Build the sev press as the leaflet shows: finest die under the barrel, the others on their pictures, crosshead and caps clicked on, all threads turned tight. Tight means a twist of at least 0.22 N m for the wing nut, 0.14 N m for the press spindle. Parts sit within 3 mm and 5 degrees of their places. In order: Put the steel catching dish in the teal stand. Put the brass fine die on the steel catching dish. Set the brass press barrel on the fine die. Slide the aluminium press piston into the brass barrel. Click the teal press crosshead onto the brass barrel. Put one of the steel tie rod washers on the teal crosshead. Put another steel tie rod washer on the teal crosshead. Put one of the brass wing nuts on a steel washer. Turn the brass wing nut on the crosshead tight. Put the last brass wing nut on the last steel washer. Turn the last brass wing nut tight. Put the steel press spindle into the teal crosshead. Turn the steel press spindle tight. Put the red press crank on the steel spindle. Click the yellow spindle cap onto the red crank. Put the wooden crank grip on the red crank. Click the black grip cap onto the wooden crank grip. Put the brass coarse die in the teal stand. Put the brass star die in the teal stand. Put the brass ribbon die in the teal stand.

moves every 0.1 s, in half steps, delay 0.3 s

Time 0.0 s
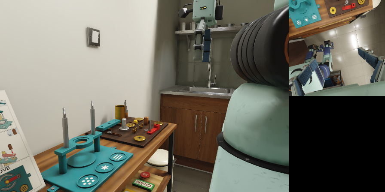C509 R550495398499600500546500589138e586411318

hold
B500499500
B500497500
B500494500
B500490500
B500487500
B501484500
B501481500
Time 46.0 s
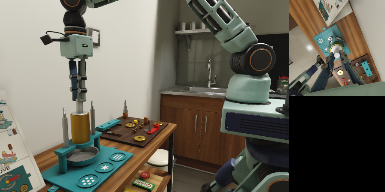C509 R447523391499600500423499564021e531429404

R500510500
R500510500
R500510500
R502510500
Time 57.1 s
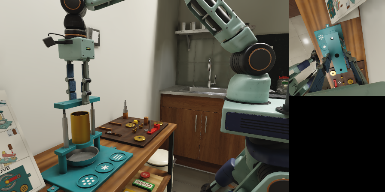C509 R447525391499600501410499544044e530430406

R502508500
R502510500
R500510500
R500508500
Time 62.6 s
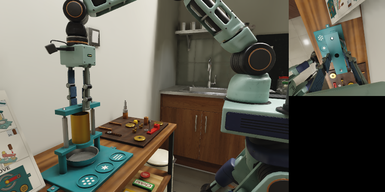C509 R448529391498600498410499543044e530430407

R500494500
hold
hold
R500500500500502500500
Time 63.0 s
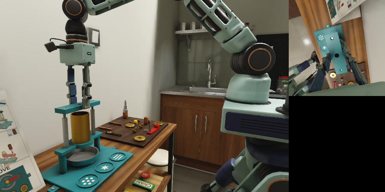C509 R448528391499600498410500543044e530430407

R500502500500504502500
R500504498
R502502498
R502506498
R502508500
R502510500
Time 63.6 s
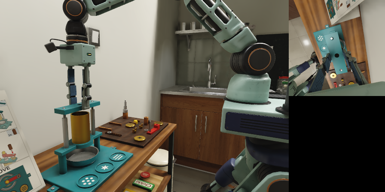C509 R447529391498600499411498545044e530430407

R502510500
R502510500
hold
hold
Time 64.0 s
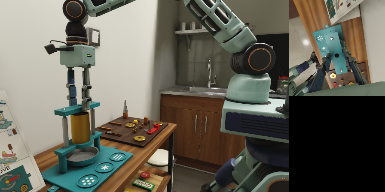C509 R447530391498600499410498544044e530430407

R502504500
R502500500
R502496500496500499500
R502492500
R500490500498500500500
R500488500
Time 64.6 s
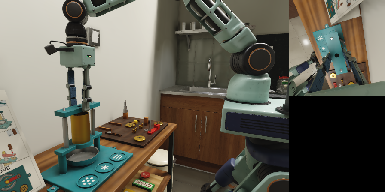C509 R447530391498600499410498544044e530430407

hold
R500494502498500500500
hold
R500498500500500500500
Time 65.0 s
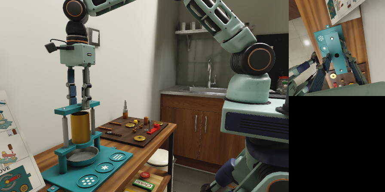C509 R447528391498600497410499544044e530430408

hold
hold
R500500502
R500502502500500502500
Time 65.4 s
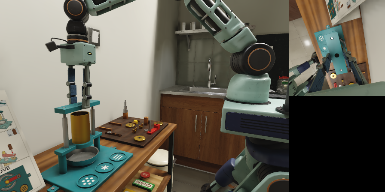C509 R447528391498600497410499544044e530430408

R500504502
R500504500
R500506500
R500506500
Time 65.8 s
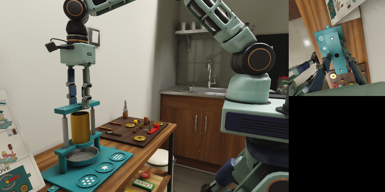C509 R447529391497600497410499544044e531430408

R500508500
R500510500
hold
hold
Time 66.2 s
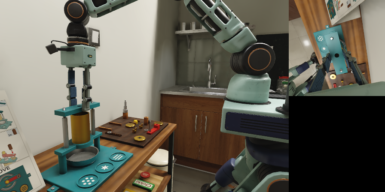C509 R447530391497600497410498544044e530430408

R500512500
R500516500
R500518500
R502522500
R502520500
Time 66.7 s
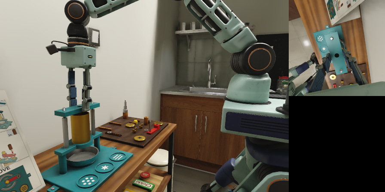C509 R447530391496600497410498544044e530430408

R502524500
R502528500
R502530500
R502534500
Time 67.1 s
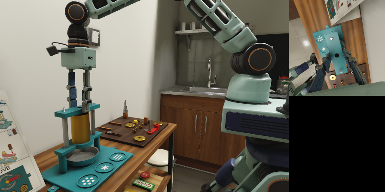C509 R447531391496600497410498544044e530430408

R502536500499498496500
R502536500
hold
hold
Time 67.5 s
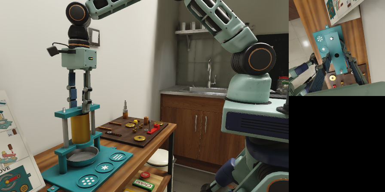C509 R447531391495600497410497544044e530431408

R502522500
R502516500
R502510500
R502504500
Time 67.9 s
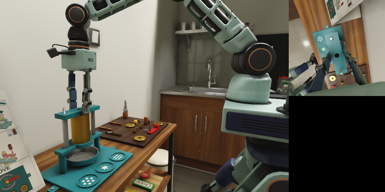C509 R447532391496600496410498543044e529431408

R502498500
R502494500
R502492500502500498500
hold
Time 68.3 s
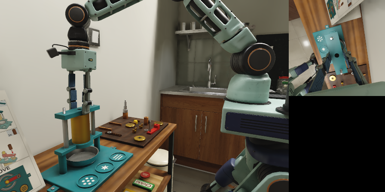C509 R447532391496600496410498543044e530430409

hold
R502498500502500498510
R502502500502500498509
R502506500
hold
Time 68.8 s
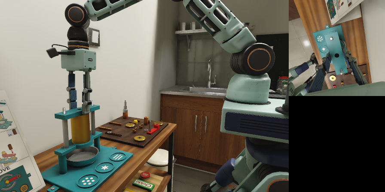C509 R447532391497600496410499543044e530430409

R500502500500500500500
hold
hold
hold
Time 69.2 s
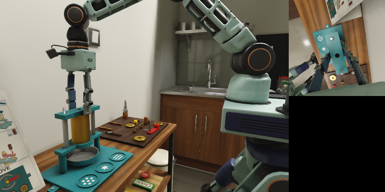C509 R447533391497600497410499543053e529431408

R500482502
R501462504
R509444514502500500500
R525440530505502497472
R544452554513504493500
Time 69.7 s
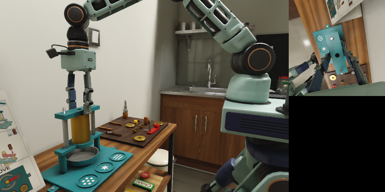C509 R447530391497600497410499543053e530430408

R559474576520504490500e533472493
R566498584526506486500
R569510586527508484500
R569518588527508482500
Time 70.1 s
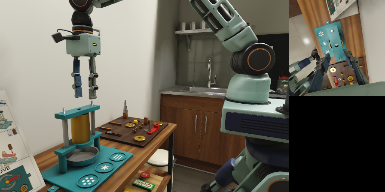C509 R454519400500600504411499545042e538423409

R567524586527506482500
R569530586529506482500
R566532584529506484500
R564534581527508484500
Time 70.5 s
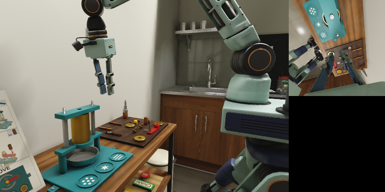C509 R469522419512597522413499550025e541421408

R564542583527508482500
R561548577527506480500
R558554574527506480500
R555564568525506483500
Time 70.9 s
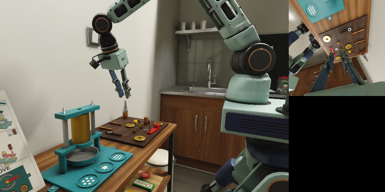C509 R483529438525588541416498554025e539422408

R550572563525506483500
R542580553525506483500
R536588544525506483500
R527592533521506483500
